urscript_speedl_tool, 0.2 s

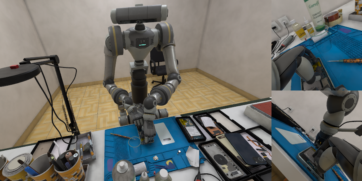R 16 540 506, 29 78 -56, 34 -63 -70, 0, tips 17 37 68, 14 40 104, 5 36 63, -8 34 56, -19 33 50. L 8 550 432, -31 95 -5, -18 -1 98, 6, tips 15 -25 90, 15 -51 91, 5 -36 58, -8 -33 52, -18 -33 47. Camera 555, -3 49 87, 100 6 0

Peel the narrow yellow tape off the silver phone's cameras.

speedl(in_tool([0.000, 0.000, 0.000, 0.00, 0.00, 0.00]), a=5) # right
rq_move(255) # right
set_thumb([0.000, 0.000, 0.000]) # right
set_index([0.000, 0.008, -0.001]) # right
set_middle([0.000, 0.000, 0.000]) # right
set_ring([0.000, 0.000, 0.000]) # right
set_little([0.000, 0.000, 0.000]) # right
speedl(in_tool([0.002, 0.000, -0.010, 0.00, 0.00, 0.00]), a=5) # left
rq_move(255) # left
set_thumb([0.000, 0.000, 0.000]) # left
set_index([0.000, 0.000, 0.000]) # left
set_middle([0.000, 0.000, -0.009]) # left
set_ring([0.000, 0.000, -0.007]) # left
set_little([0.004, -0.005, -0.005]) # left
